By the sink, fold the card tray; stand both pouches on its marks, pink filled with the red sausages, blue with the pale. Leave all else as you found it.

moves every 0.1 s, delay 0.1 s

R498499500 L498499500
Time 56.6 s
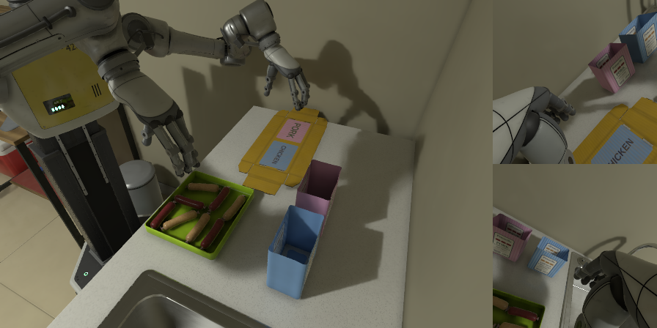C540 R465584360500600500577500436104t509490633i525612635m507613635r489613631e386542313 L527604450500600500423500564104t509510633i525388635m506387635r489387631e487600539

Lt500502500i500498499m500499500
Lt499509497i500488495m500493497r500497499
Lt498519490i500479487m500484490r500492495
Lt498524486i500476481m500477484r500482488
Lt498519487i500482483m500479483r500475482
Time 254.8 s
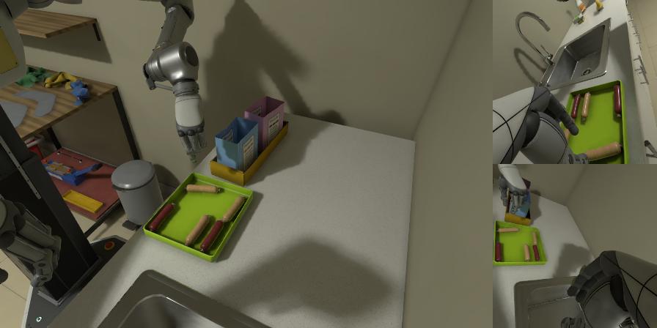C540 R430584301500600499594500535031t515527634i525574636m506574635r489575632e327561263 L465620404508600500484501599017t515473634i517426635m507453581r489456571e447542513

L493514494500519498500
L493512495500516498500
L495509497501512498500
L497504498
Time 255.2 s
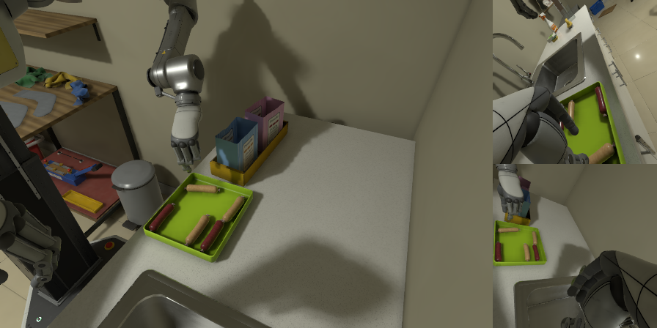C540 R430584301500600500594500535031t515527634i525574636m506574635r489575632e327561263 L463626402511599499509500600017t515473634i517426635m507453581r489456571e451540507

L498501499500502500500
hold
L499499501
L499502501
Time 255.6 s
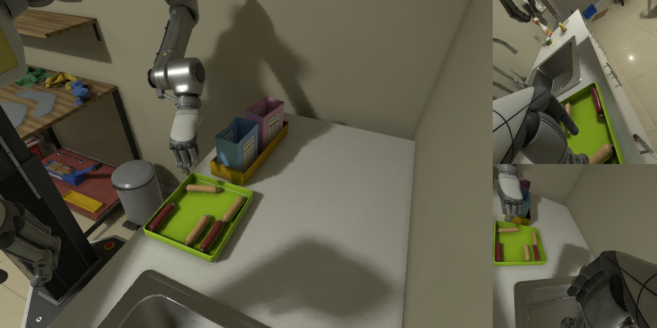C540 R430584301500600500594500535031t515527634i525574636m506574635r489575632e327561263 L462627401511599499513500599017t515473634i517426635m507453581r489456571e452539506

L499516500500497500500
L498530500500495501500
L498536500500496501500
L499534500
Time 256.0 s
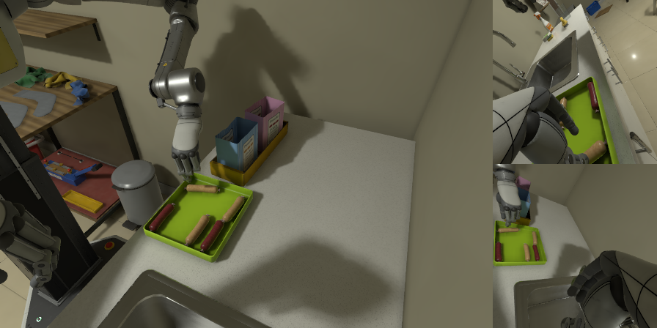C540 R430584301500600500594500535031t515527634i525574636m506574635r489575632e327561263 L462635401510599499509500600017t515473634i517426635m507453581r489456571e451545505

L499529500500499499500
L499523501
L499513501
hold
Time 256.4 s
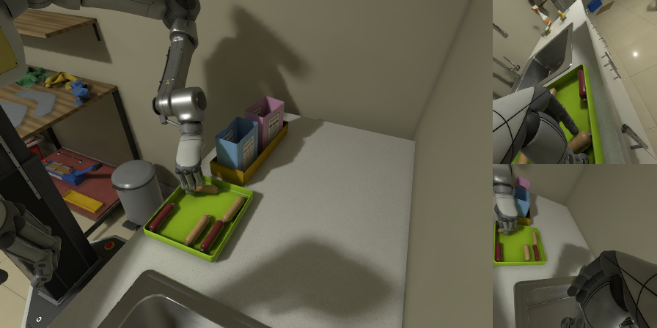C540 R430584301500600500594500535031t515527634i525574636m506574635r489575632e327561263 L462647401510599500507500600017t515473634i517426635m507453581r489456571e449555503

hold
Lt500499500i499501500
Lt501496500i500504500
hold
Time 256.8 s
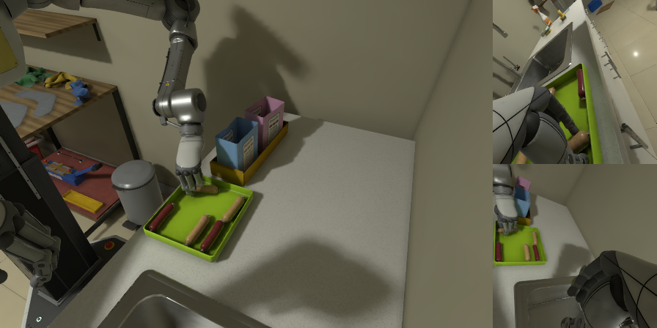C540 R430584301500600500594500535031t515527634i525574636m506574635r489575632e327561263 L462647401511599499508500600017t515473634i516427635m507453581r489456571e449556503

L499500501t500496500i500505500
Lt500497500i500505500
Lt500497500
Lt500499500i500503499m500500499r500500499
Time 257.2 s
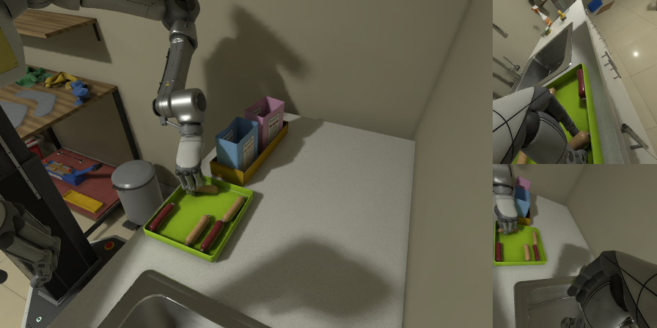C540 R430584300500600500594500535031t515527634i525574636m506574635r489575632e327561263 L462647401511599499508500600010t516468634i516431636m507453580r489456571e449556503

Lt500499500i501503499m500500498r500500498
Lt500498499i500503499m500500497
Lr500500498
hold
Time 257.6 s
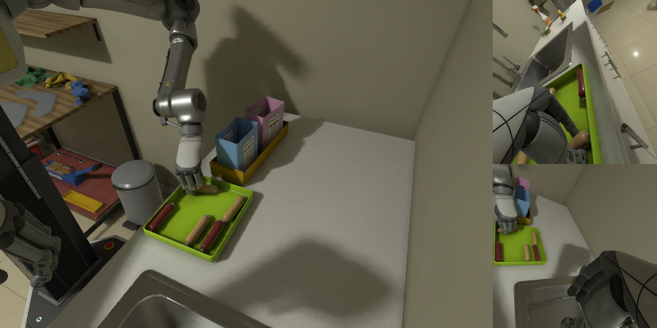C540 R430584301500600500594500535031t515527634i525574636m506574635r489575632e327561263 L462647401511599499507500600009t516467634i516432635m507452578r489456569e449556503

Lt500498500
Lm500500499
hold
L499493501
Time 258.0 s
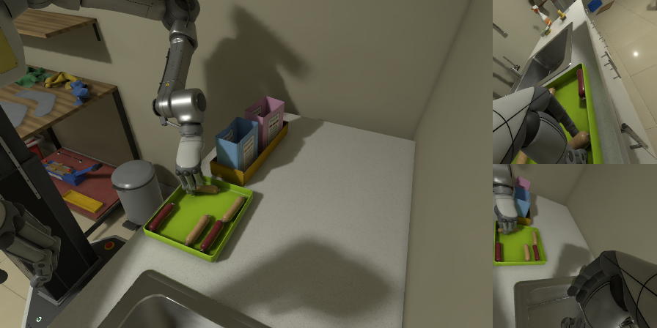C540 R430584301500600500594500535031t515527634i525574636m506574635r489575632e327561263 L462647401511599499507500600009t516467634i516432635m507452577r489456568e449556503

L499479501
L500465500500498500500e506475504
L500457501500495500500
L501457502499491501500
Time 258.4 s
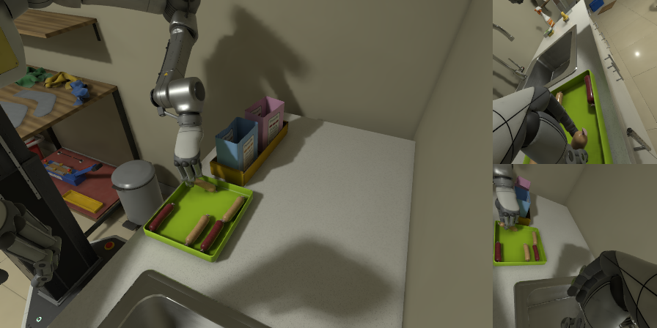C540 R430584301500600500594500535031t515527634i525574636m506574635r489575632e327561263 L463637401511599500505500600009t516467634i516432635m507452577r489456568e449551505

L503462504499485501500
L504468505499482501500
L504471506499480501500
L505472505499480501500
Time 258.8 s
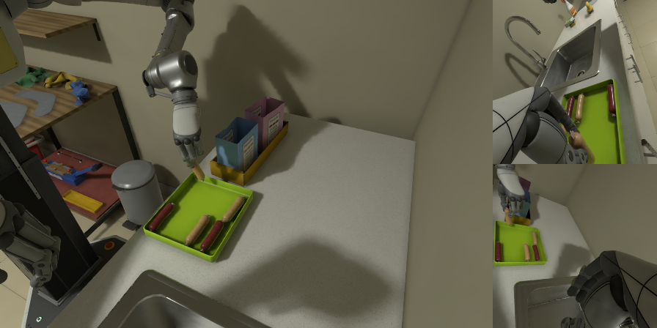C540 R430584301500600500594500535031t515527634i525574636m506574635r489575632e327561263 L464622403509600501483501599009t516467634i516432635m507452577r489456568e447546511

L505472505500480502500
L505471505500481502500
L504471505499481501500
L504472506499480500500e502492499
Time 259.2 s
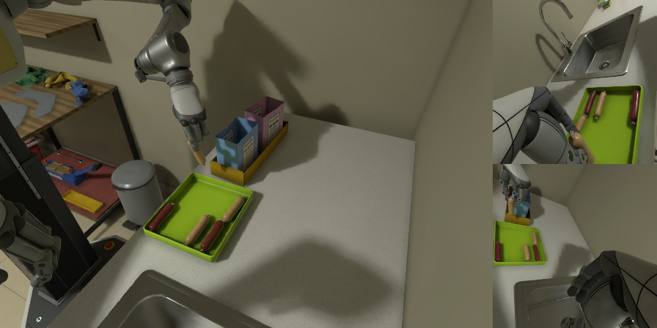C540 R430584301500600500594500535031t515527634i525574636m506574635r489575632e327561263 L466612405507600502459501591009t516467634i516432635m507452577r489456568e446545514

L505472506500480501500
L509473510500481501500
L516476517500481501500
L526482526500482501500
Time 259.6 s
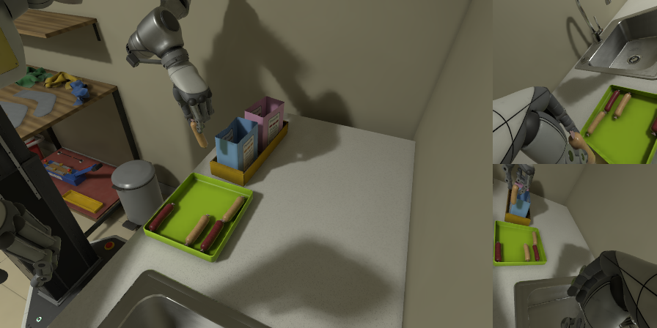C540 R430584301500600500594500535031t515527634i525574636m506574635r489575632e327561263 L470599409504600503432501573009t516467634i516432635m507452577r489456568e446540515

L534490535500485501500
L539496540500488500500
L540498541500490500500
L537499538500491500500
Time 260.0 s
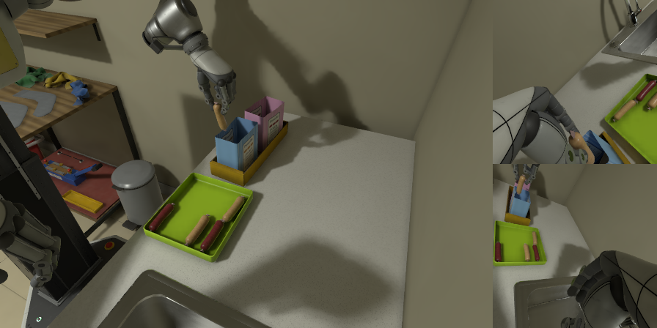C540 R430584301500600500594500535031t515527634i525574636m506574635r489575632e327561263 L485595423502600503418500557009t516467634i516432635m507452577r489456568e442533522

L530499531500493500500e494488508
L521499521500495500500
L509498509
L501499502
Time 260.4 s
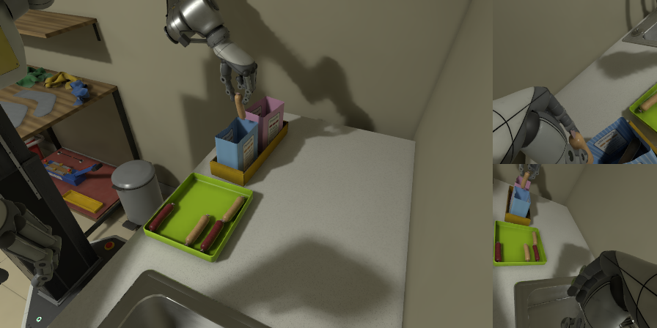C540 R430584301500600500594500535031t515527634i525574636m506574635r489575632e327561263 L496596434501600503413500550009t516467634i516432635m507452577r489456568e438528526

L498499500500500499500
hold
hold
L499509495
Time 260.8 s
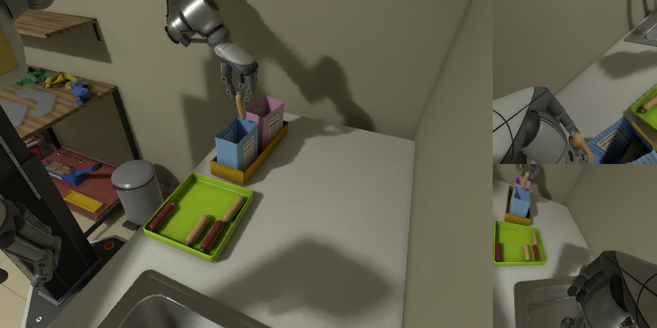C540 R430584301500600500594500535031t515527634i525574636m506574635r489575632e327561263 L496595435502600503413500549009t516467634i516432635m507452577r489456568e437528527

L498520490
L498530492
L499536497
L499538500
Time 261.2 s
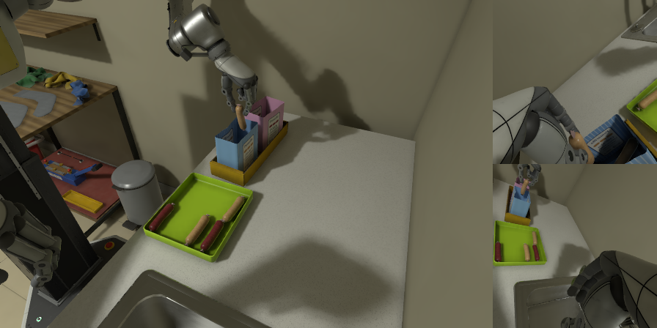C540 R430584301500600500594500535031t515527634i525574636m506574635r489575632e327561263 L496605432501600503413500550009t516467634i516432635m507452577r489456568e439534524

L498536500
L498530501
L498523501
L499518500
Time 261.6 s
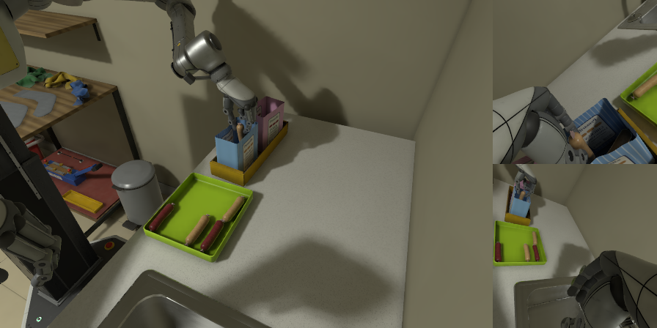C540 R430584301500600500594500535031t515527634i525574636m506574635r489575632e327561263 L496619432501600503413500550009t516467634i516432635m507452577r489456568e439544523

L499515500i500502500e501509495
L498509500t500499500i500501500m500501500
L499502500t500502500i500498500m500500502r500500502
Lt500504500i500495500r500500503
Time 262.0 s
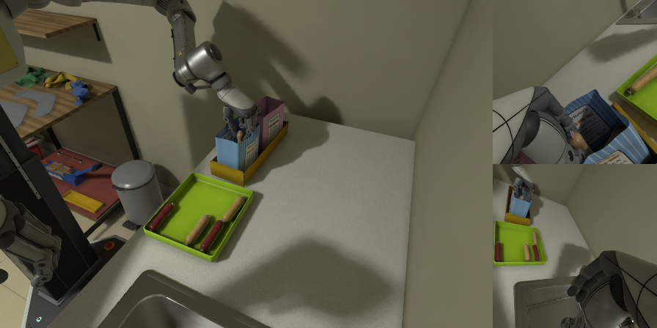C540 R430584301500600500594500535031t515527634i525574636m506574635r489575632e327560263 L496625432502600503413500550009t516468634i516432635m507453577r489456568e439548522

Lm500500502
Lm500500502
hold
Lm500500501
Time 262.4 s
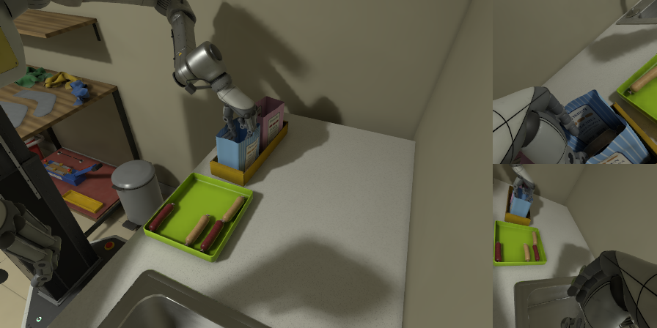C540 R430584301500600500594500535031t515527634i525574636m506574635r489575632e327561263 L496625432502600503413500550015t515471634i517427635m507453580r489456571e439548522

hold
hold
hold
hold
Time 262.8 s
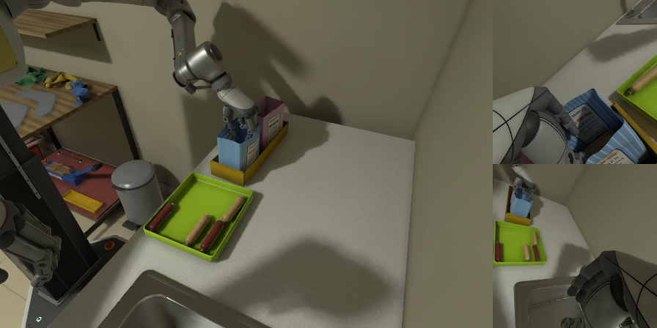C540 R430584301500600500594500535031t515527634i525574636m506574635r489575632e327561263 L496625432502600503413500550015t515471634i517427636m507453580r489456571e439548522

L499500501
hold
hold
hold
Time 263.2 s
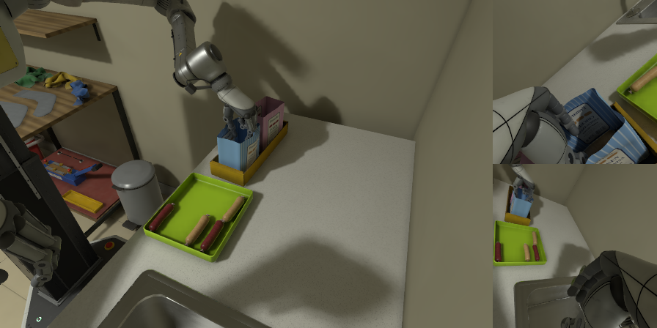C540 R430584301500600500594500535031t515527634i525574636m506574635r489575632e327560263 L496625432502600503413500550015t515471634i517427636m507453580r489456571e439548522

L499482500t500502500i500498500
L498465499
L495456492
L491458481
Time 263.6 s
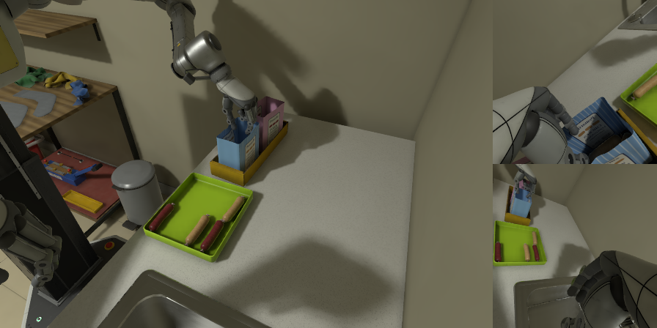C540 R430584301500600500594500535031t515527634i525574636m506574635r489575632e327560263 L496616432502600503413500549017t515473634i517426636m507453581r489456571e439544523

L485474466499499501500
L481491455e520515470
L479502449498499501500e521522463
L478505448498499501500
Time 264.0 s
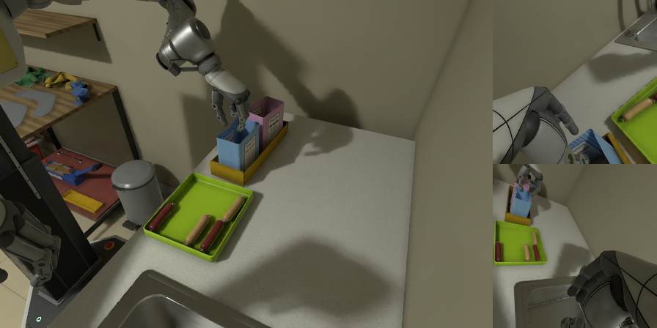C540 R430584301500600499594500535031t515527634i525574636m506574635r489575632e327561263 L490607416501600501413500548018t515473634i517425636m507453581r489456571e444543516

L477509450498499501500
L478512451497499501500
L479518453496498502500e509531457
L480523455496498502500e505531458
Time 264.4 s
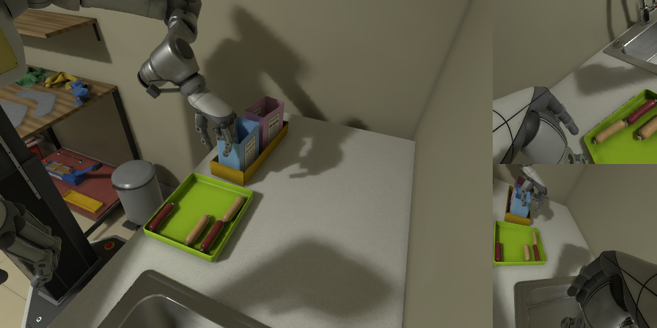C540 R430584301500600500594500535031t515527634i525574636m506574635r489575632e327561263 L482612395499600498412500547018t515473634i517425636m507453581r489456571e451555500

L480526456496498502500e501532459
L481527458496498502500e497531460
L484524465496498501500e495527466
L487517474497498501500
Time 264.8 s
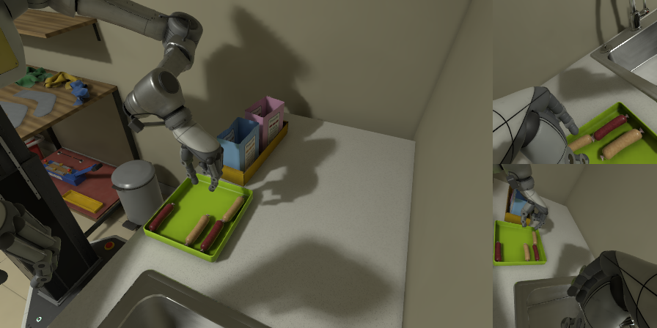C540 R430584300500600500594500535031t515527634i525574636m506574635r489575632e327561263 L474623376496600493410499544018t515473634i517425636m507453581r489456571e452568483

L492509486
L497502496
hold
hold
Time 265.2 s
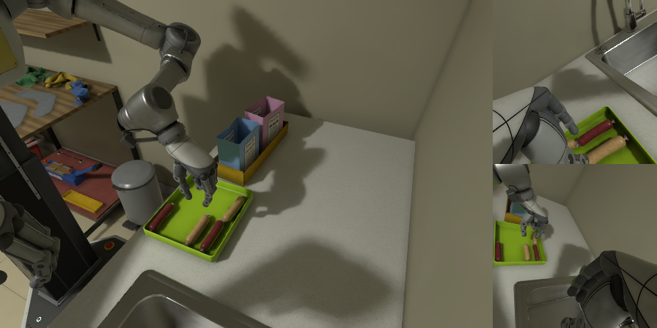C540 R430584300500600500594500535031t515527634i525574636m506574635r489575632e327561263 L471627370495599491410500543018t515473634i517425636m507453581r489456571e451573476

hold
hold
L500499501
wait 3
L500512502
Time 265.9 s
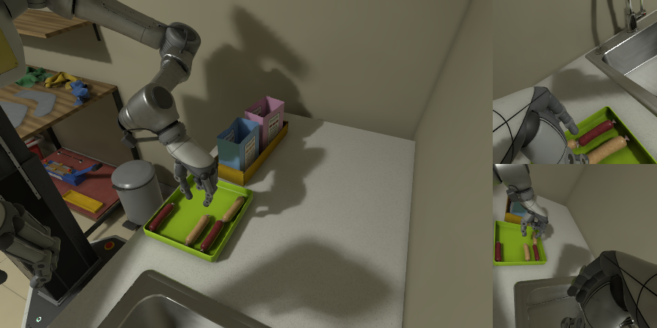C540 R430584300500600500594500535031t515527634i525574636m506574635r489575632e327561263 L472627370495599491410500543018t515473634i517425636m507453581r489456571e451573476

L500526502
L499533502500501499500
L499531502e492514498
L499525502e494510498
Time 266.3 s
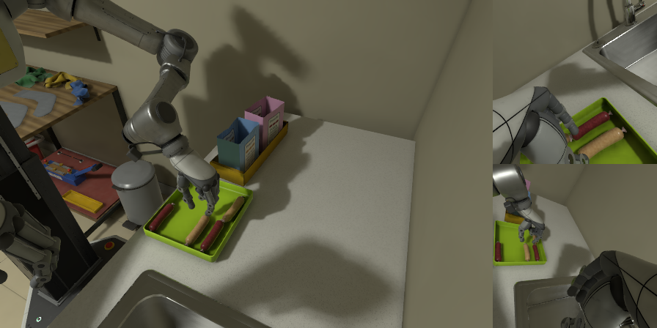C540 R430584300500600500594500535031t515527634i525574636m506574635r489575632e327561263 L472637371496600491410500543018t515473634i517425636m507453581r489456571e448578476

L499518501
L499512501
L499509502
L500507501
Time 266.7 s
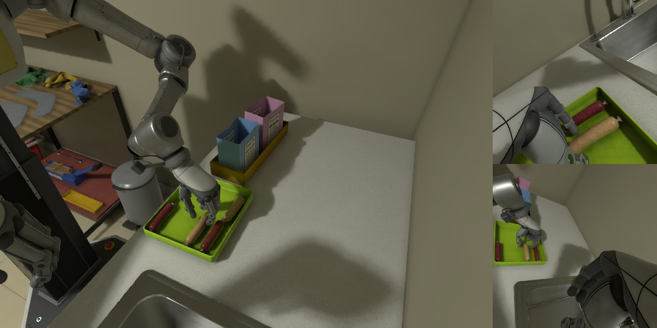C540 R430584300500600500594500535031t515527634i525574636m506574635r489575632e327561263 L472645371496600491410500544018t515473634i517425636m507453581r489456571e446581475

L500507501
L499504501
hold
hold
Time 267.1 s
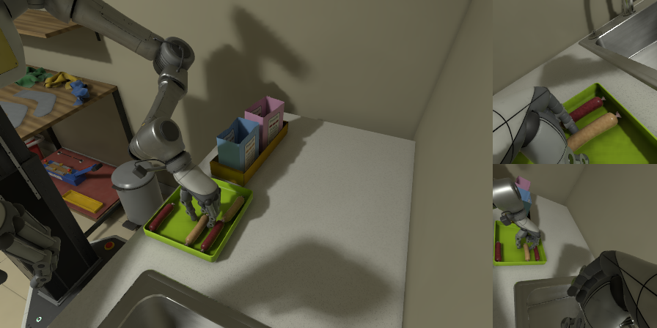C540 R430584300500600500594500535031t515527634i525574636m506574635r489575632e327561263 L472647371496600491410500543018t515473634i517425636m507453581r489456571e444583475

Lt501496500i500504500
Lt501495500i500505500
Lt501495500i500505500
Lt501496500i500505500
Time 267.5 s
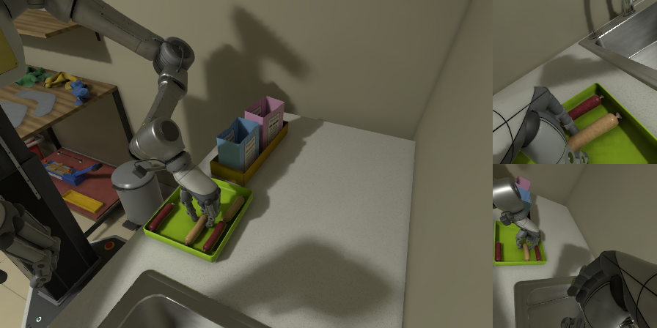C540 R430584300500600500594500535031t515527634i525574636m506574635r489575632e327561263 L472647371496600491410500543012t515469634i517429636m507453581r489456571e444583475

Lt500499499i500503499m500500499
Lt500499500i500503499m500500498r500500498
Lt500498499i500503499m500500497
Lt500497500i500502500r500500498
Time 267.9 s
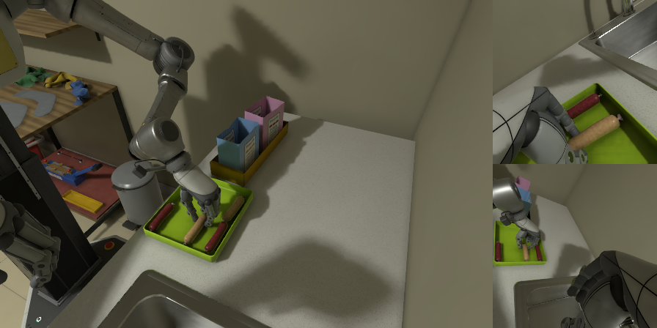C540 R430584300500600500594500535031t515527634i525574636m506574635r489575632e327561263 L472647371496600491410501543009t516468634i517432635m507452579r489456570e444583475

Lr500500498
hold
Lm500500499
L500492501
L500479501
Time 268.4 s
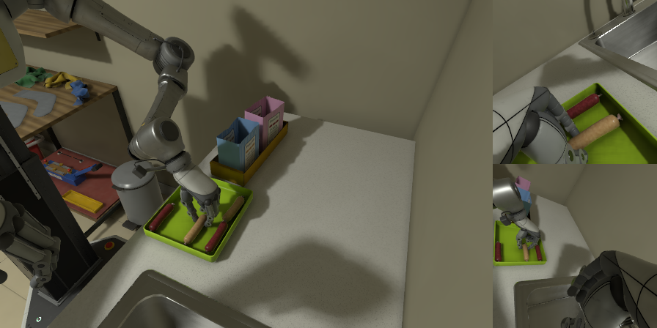C540 R430584300500600500594500535031t515527634i525574636m506574635r489575632e327561263 L472647371496600491410500543009t516467634i517432635m507453578r489456568e444583475

L500467503e511483503
L501460506e513478506
L503458512e513475511
L507457520501501500500e512472518
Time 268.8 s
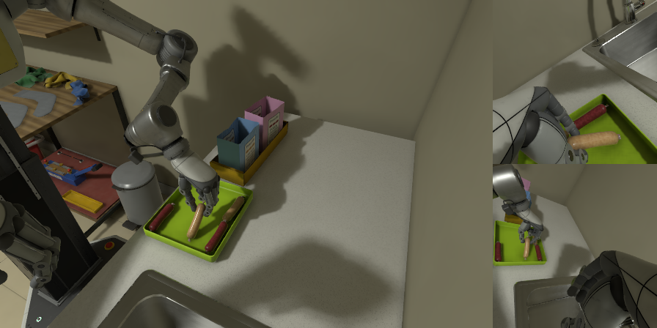C540 R430584300500600500594500535031t515527634i525574636m506574635r489575632e327561263 L472636372496599491410501543009t516467634i517432636m507452577r489456568e448577477

L510457527502502500500e511468524
L511456531502502500500e509466527
L511457532502502500500e507465528
L512457532502502499500e505464528
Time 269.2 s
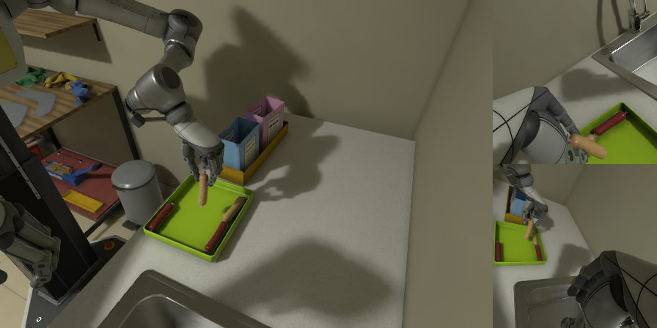C540 R430584300500600500594500535031t515527634i525574636m506574635r489575632e327560263 L476618381497600492411500545009t516467634i517432636m507452577r489456568e452565487

L512459533502502499500e502463529
L513462536
L514470540502501500500
L516479545
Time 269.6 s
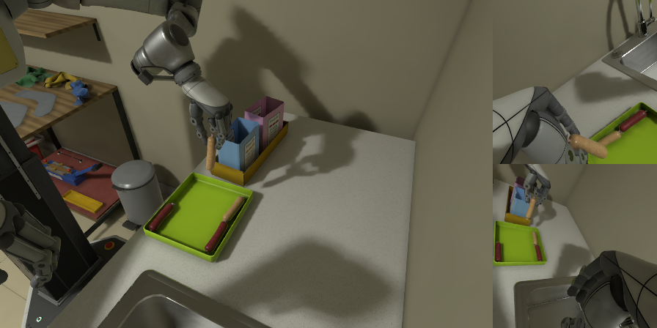C540 R430584300500600500594500535031t515527634i525574636m506574635r489575632e327561263 L481601395498600494412501547009t516467634i517432636m507452577r489456568e452550500

L518488549501501500500
L518494550501501500500e480473538
L516498545501501500500
L513499537
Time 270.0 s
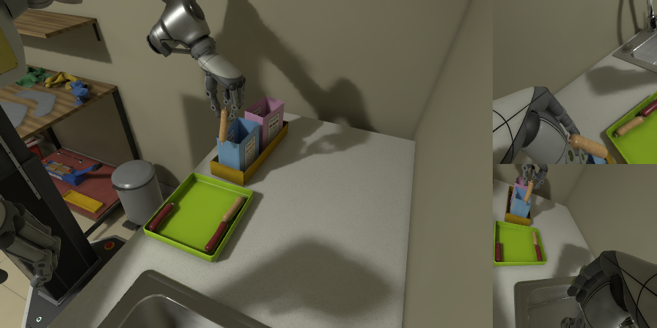C540 R430584301500600500594500535031t515527634i525574636m506574635r489575632e327561263 L488595415498600496413500549009t516467634i517432636m507452577r489456568e445538517

L508500525
L504499511
hold
hold
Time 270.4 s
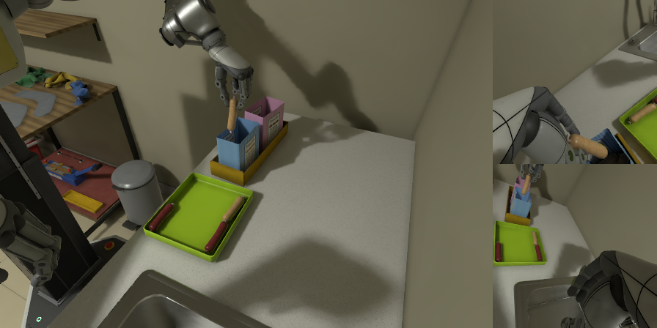C540 R430584301500600500594500535031t515527634i525574636m506574635r489575632e327561263 L493595426498600497413500549009t516467634i517432636m507452577r489456568e440532524

hold
hold
hold
L497499500
